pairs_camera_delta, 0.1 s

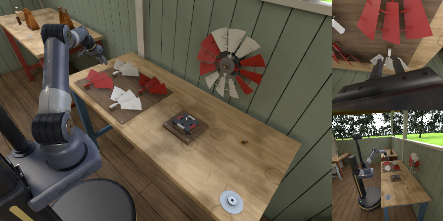R -405 -312 1263, 32 53 79, -87 -16 46, 31. Base. Camera 779, 4 -73 -68

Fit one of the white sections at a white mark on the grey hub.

position x=+23 y=-1 z=+39 rotation rx=+4.4 ry=+3.3 rz=+11.5
